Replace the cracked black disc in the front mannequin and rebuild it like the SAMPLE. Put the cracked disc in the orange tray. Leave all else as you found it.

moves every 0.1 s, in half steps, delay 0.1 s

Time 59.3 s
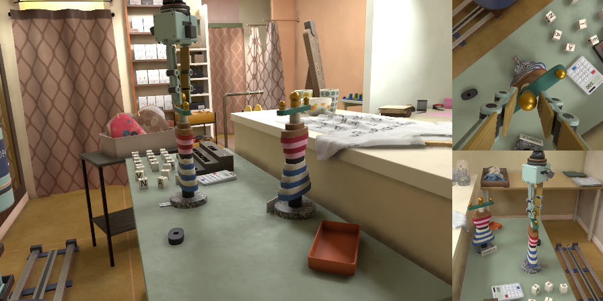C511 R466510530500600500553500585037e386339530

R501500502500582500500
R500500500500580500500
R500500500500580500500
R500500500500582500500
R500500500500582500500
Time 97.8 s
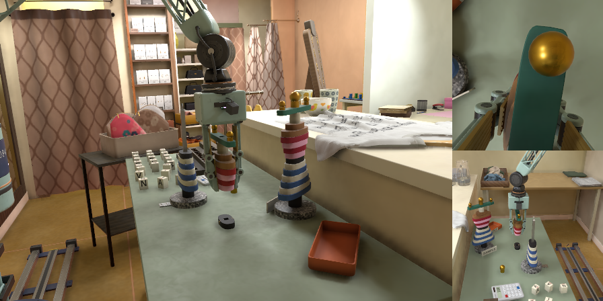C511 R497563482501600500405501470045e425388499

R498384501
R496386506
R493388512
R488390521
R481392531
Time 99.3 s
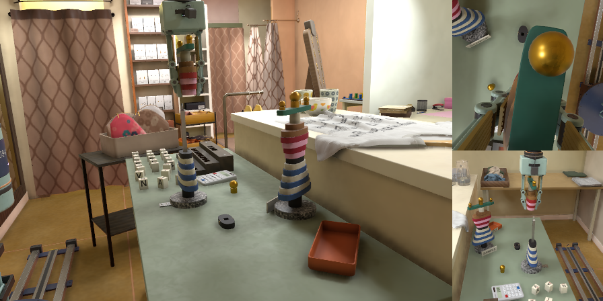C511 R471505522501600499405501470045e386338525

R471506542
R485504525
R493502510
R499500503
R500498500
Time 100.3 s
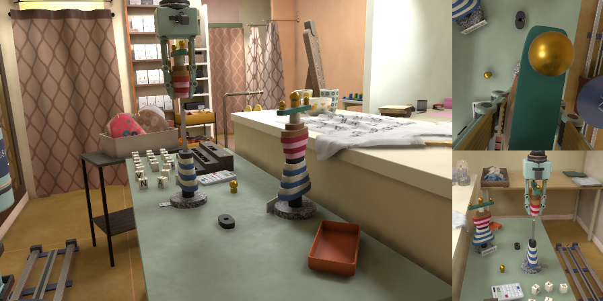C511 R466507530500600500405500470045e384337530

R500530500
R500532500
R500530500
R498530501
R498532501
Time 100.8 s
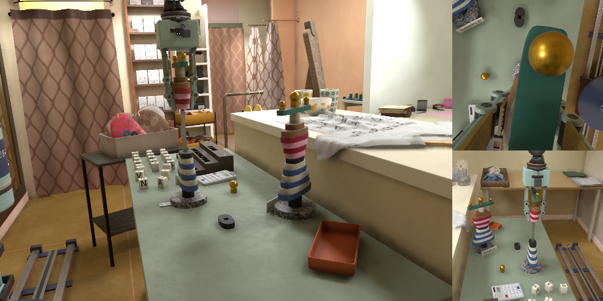C511 R466516530500600500405500470045e389341530

R500538500
R500544500
R500552500
R500556500
R500556500
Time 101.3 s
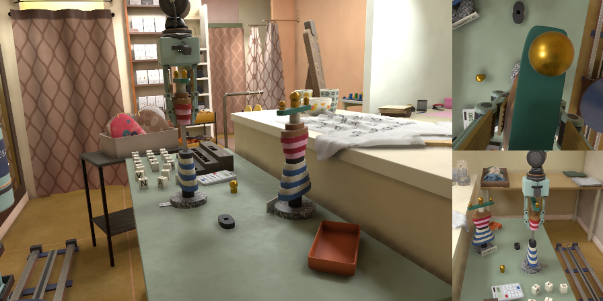C511 R466529530500600500405500470045e396347530

R500556500499500498500
R500556500
R500554500
R500548500
R500540500
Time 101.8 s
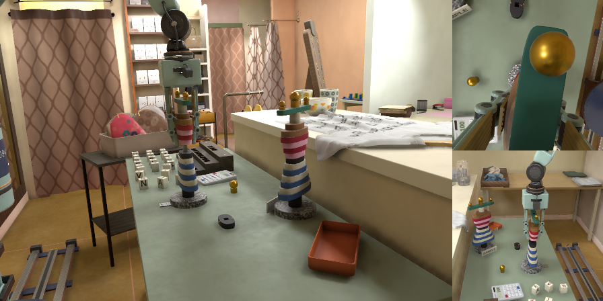C511 R466544530500600500405500470045e406357530

R500528500
R500516500
R498506501
R498502501
hold
hold
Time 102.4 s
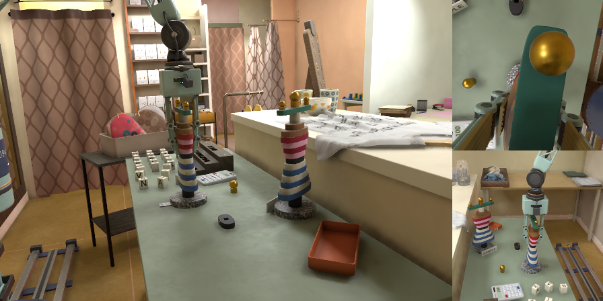C511 R466550530500600500405500470045e410361530

R500498500
hold
hold
hold
R500500500500500500521
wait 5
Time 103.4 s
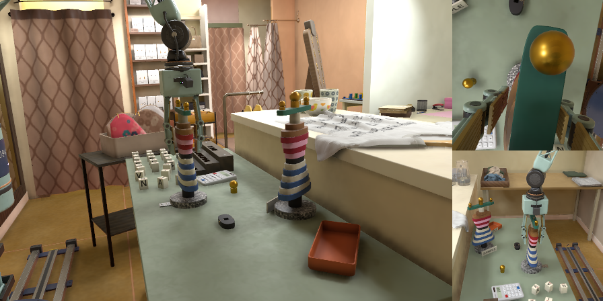C511 R466550530500600500405500470068e410361530

R500496500
R500486500
R500468500
R500440500
R500416500
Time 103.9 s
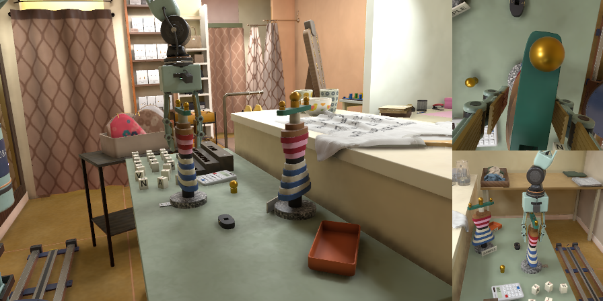C511 R466545530500600500405500470068e408359530

R500400500
R500394500
R500392500
R500396500
R502406499499498503500
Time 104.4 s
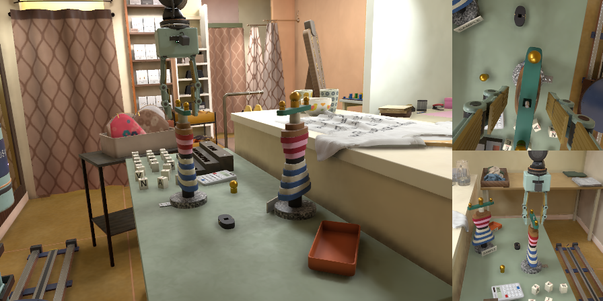C511 R466518530501600500405501470068e392343530

R506424504499496503487
R520452510501494502500
R540480519501490502500
R565502529501486502500
R585516540501484502500
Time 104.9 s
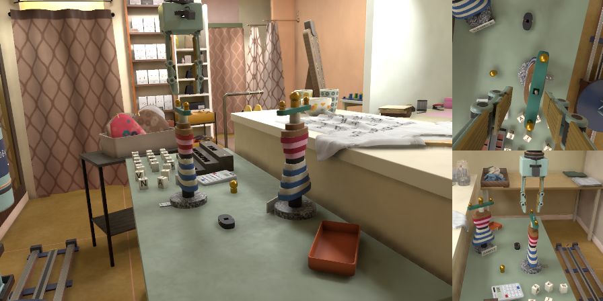C511 R471503533501600500407501464055e384337531

R591530544500482500500
R591544544499480498500
R583558541501480497500
R573574534501478497500
R557588528500478496500
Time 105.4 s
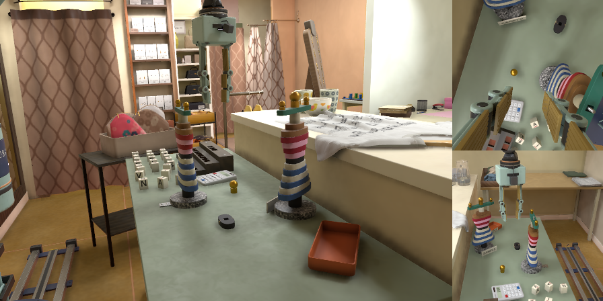C511 R494514544498600500414498448055e402353538

R546598523502478495500
R533604513502480495500
R519608507502482495500
R509610505502482495500
R503612501502484495500
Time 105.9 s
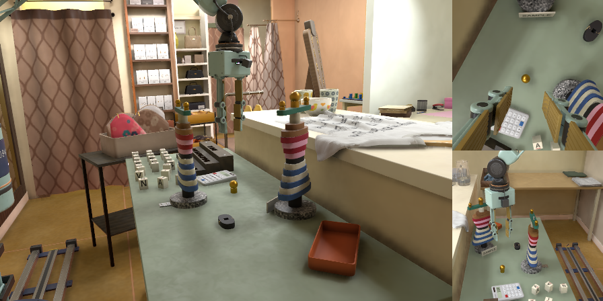C511 R504540548498600500426498433055e419373541

R502612499500484496500
R500608500500484496500
R500598500500486496500
R499582498500488496500
R499556498501492497500
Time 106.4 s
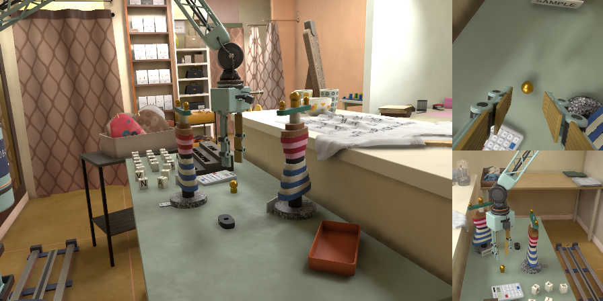C511 R504568548499600500436499423055e430391542

R497534499501496497500
R500512500
hold
R500500500500500500500
hold
hold
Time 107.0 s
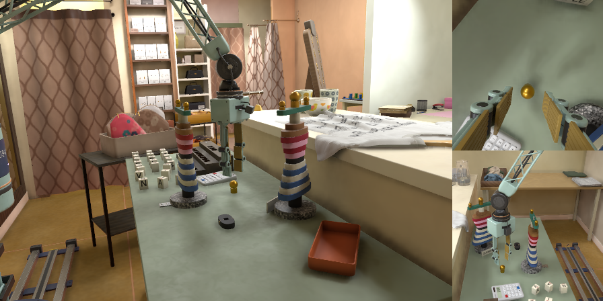C511 R504574548500600500439500421055e432396542

R500508500
R500520500
R500538500
R500548500
R500550500
R500544500
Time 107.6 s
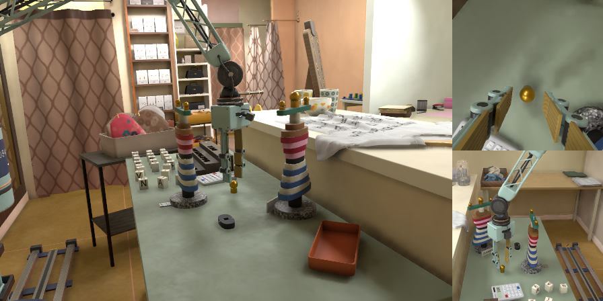C511 R504581548500600500439500421055e435401543

R500532500
R498520501
R498512501
R500504500
hold
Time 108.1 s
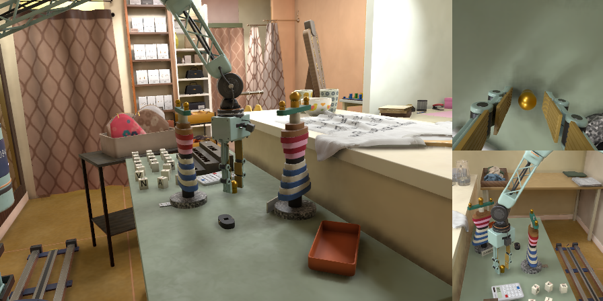C511 R504590548500600500439500421055e437408543

R500498500500500500465
hold
hold
hold
hold
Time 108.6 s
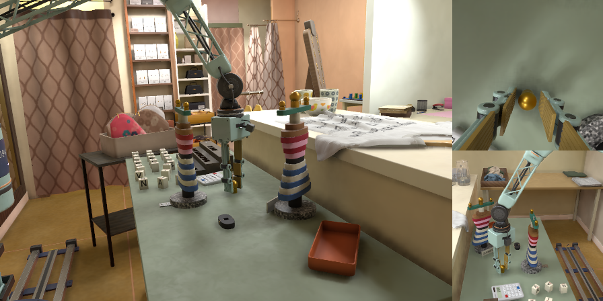C511 R504589548500600500439500421035e437407543

hold
hold
hold
R500488500
R500474500
R500446500500498500500
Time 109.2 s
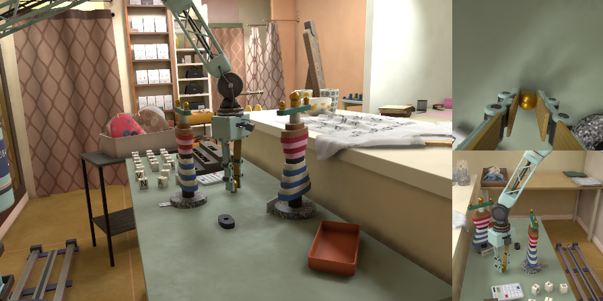C511 R504588548500600500439500421028e437407543

R500424500500494500500
R500404500500492500500
R500398500499490503500
R500396500500490504500
R500394500500490504500
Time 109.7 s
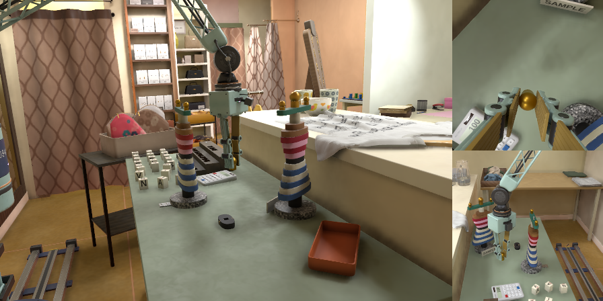C511 R504565548501600500444501417028e430391542

R500394500499490503500
R500396500501490502500
R500396500501490502500
R496394497501490502500
R488398493499488503500
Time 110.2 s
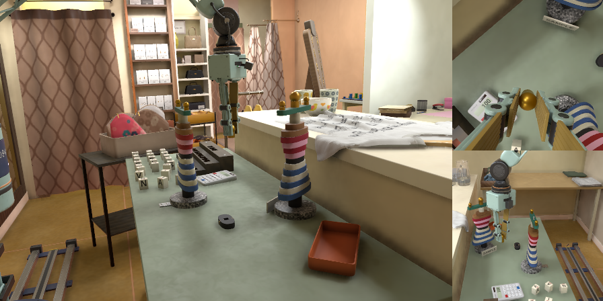C511 R503537548501600500452501412028e418373541

R477400489499486503500
R466404483501486502500
R451412476501486502500
R436426468499486503500
R425440462499486503500
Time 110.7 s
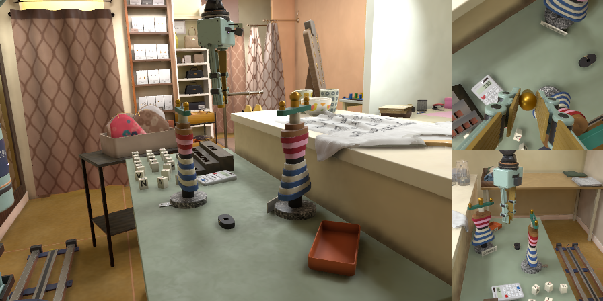C511 R494512544501600500464501407028e404355538

R415458460499486503500
R412474457500488504500
R414488458498490505500
R425498462498490505500
R446502474
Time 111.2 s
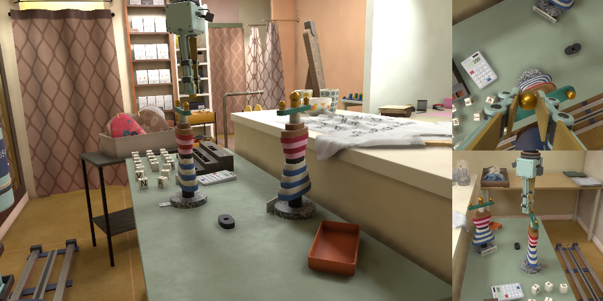C511 R472503533502600500475501403028e386339532

R466504483500496504500
R485502492
R496502497499500503500
hold
hold
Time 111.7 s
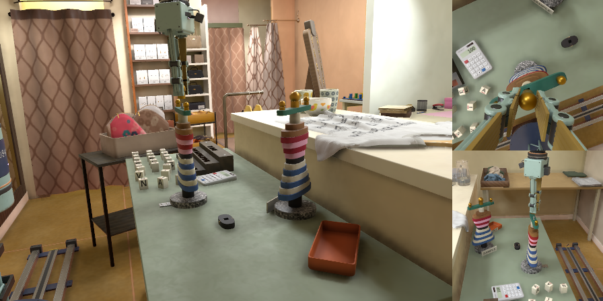C511 R466504530500600500477500403028e382336530

R498508501
R498518501
R498524501
R500522500
R500516500
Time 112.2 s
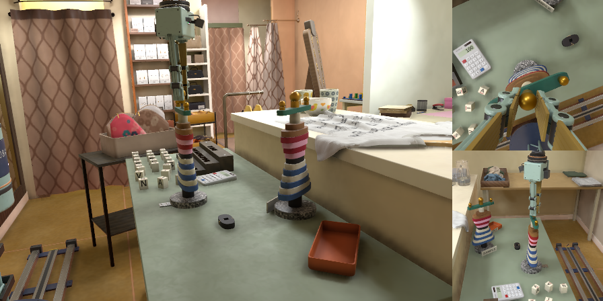C511 R466508530500600500477500403028e384337530

R500514500
R500508500
R500504500500506500500
R500504500499534498500
R500504500500564500500
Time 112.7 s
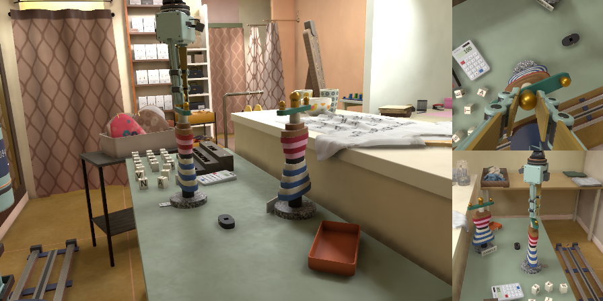C511 R466510530500600500473500404028e386339530

R500504500500578500500
R500504500500582500500
R500504500500582500500
R500504500500582500500
R500504500500582500500
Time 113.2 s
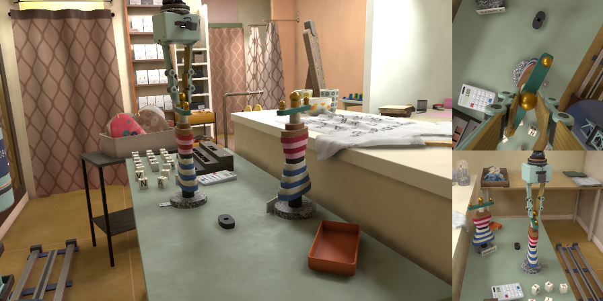C511 R466510530500600500415500447028e386338530

R500504500500580500500
R500504500502582499500
R500504500502582499500
R499502498500582500500
R497502499500582500500
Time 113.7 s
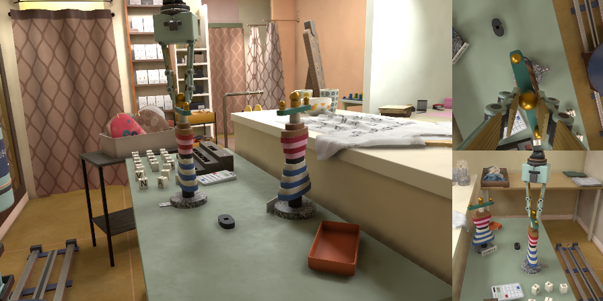C511 R466510530500600500402500520028e386339530

R498502501500580500500
R498502501500580500490
R497502499500582500500
R497502499500582500500
R497502499500582500500
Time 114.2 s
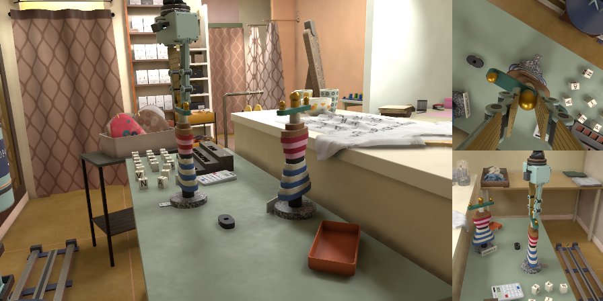C511 R466510530500600500443500582027e386339530

R498502501500582500500
R498502501500582500500
R498502501500582500500
R498502501500582500500
R498502501500582500500
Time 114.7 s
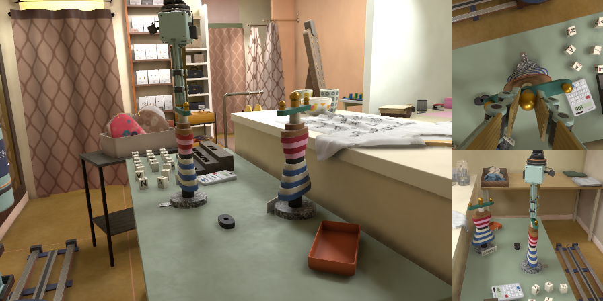C511 R466510530500600500515500599027e386339530

R498502501500580500500
R498502501500582500500
R498502501500582500500
R498502501500582500500
R499502503500582500500
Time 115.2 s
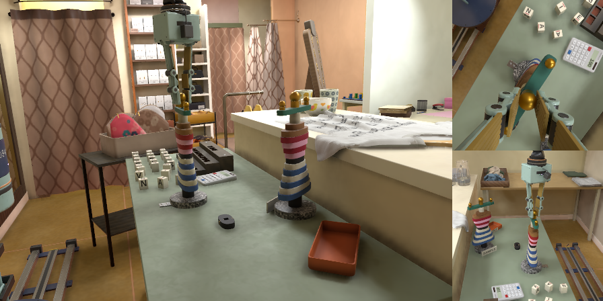C511 R466510530500600500579500561027e386339530

R499502503500582500500
R499502503500580500500
R499502503500580500500
R499502503500582500500
R499502503500582500500
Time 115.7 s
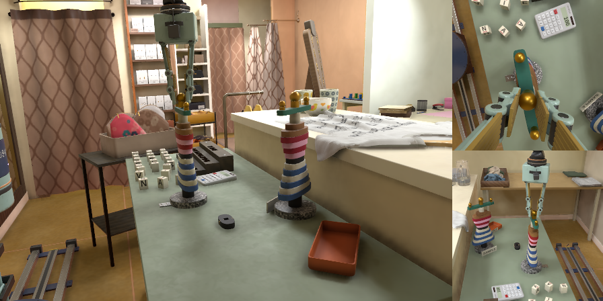C511 R466510530500600500600500490027e386339530

R499502503500582500500
R501500502500572500500
R501496502500542500500
R501494502
hold
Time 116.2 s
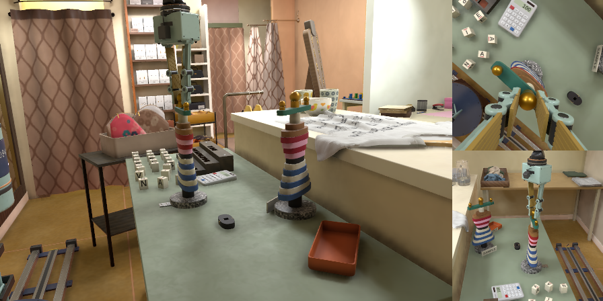C511 R466511530500600500578500438027e386339530

hold
R500498500
hold
hold
hold
R500500500500500500510
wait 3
R500500500500494500500
